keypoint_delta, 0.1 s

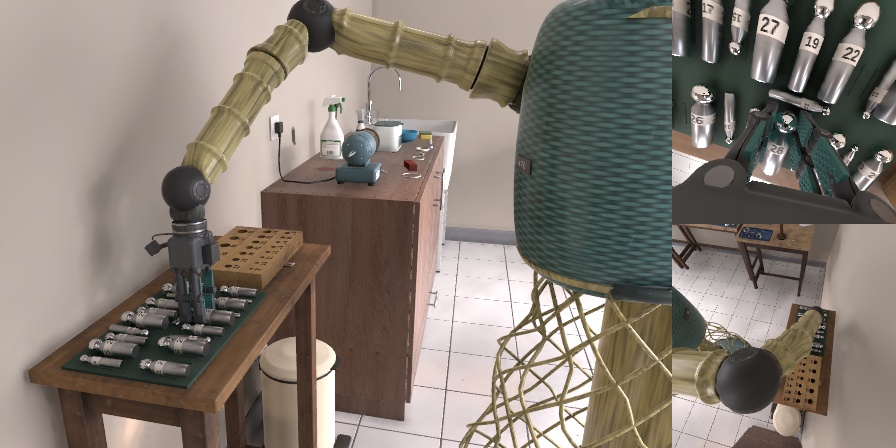R -263 478 941, 4 99 -13, 24 12 97, 27. Camera 510, 0 31 95, 100 0 0

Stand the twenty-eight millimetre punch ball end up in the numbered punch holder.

R504471509499504527487498475
